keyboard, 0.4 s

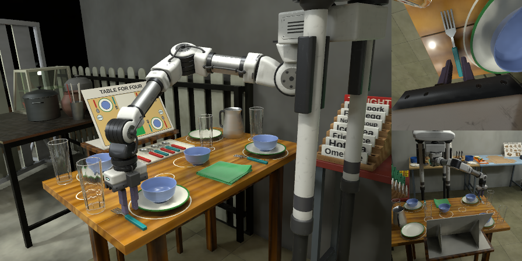R -210 431 780, 0 100 0, 70 0 71, 22. Base. Camera 1216, -1 27 96, 100 5 0

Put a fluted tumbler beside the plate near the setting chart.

> a25 r94 w15 q11 z40
